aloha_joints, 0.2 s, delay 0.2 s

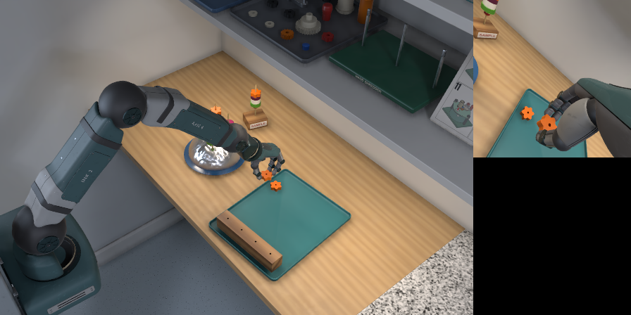R joints 1 38 98 5 0, 690 2 117, 2 0 -100, 100 -2 2, 26, tips 15 25 125, 21 65 126, 4 67 125. Torso joints 676. Camera -37 -920 1316, 40 59 -70, 82 -57 -1
[0.021, 0.668, 1.711, 0.095, -0.006, 0.27, 0.015, 0.025, 0.125, 0.021, 0.065, 0.126, 0.004, 0.067, 0.125, 0.676]

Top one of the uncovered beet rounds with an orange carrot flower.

[-0.118, 0.614, 1.644, 0.216, -0.001, 0.11, 0.015, 0.030, 0.124, 0.021, 0.061, 0.125, 0.004, 0.066, 0.125, 0.676]
